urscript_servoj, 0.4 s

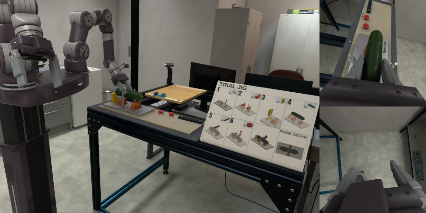R joints 34 -15 17 127 1 23 -23, 338 -374 326, 39 -26 -88, -24 -96 17, 94. L joints 78 17 50 109 79 45 8, 264 392 111, 66 -24 -71, -31 -95 3, 47. Torso joints 918. Base. Camera 821 -895 477, -25 92 -31, 96 28 4
servoj([0.5967, -0.2692, 0.3033, 2.2205, 0.0147, 0.4003, -0.4033]) # right
rq_move(0) # right
servoj([1.3567, 0.2973, 0.8771, 1.8953, 1.3702, 0.7937, 0.1387]) # left
rq_move(127) # left
set_torso([0.918])
set_base([0.000, 0.000, 0.0000])

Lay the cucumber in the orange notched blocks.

servoj([0.5972, -0.2685, 0.3040, 2.2205, 0.0125, 0.3986, -0.4018]) # right
servoj([1.3572, 0.3487, 0.9275, 1.8384, 1.4215, 0.7842, 0.0714]) # left
rq_move(143) # left
set_base([0.000, 0.000, -0.0003])
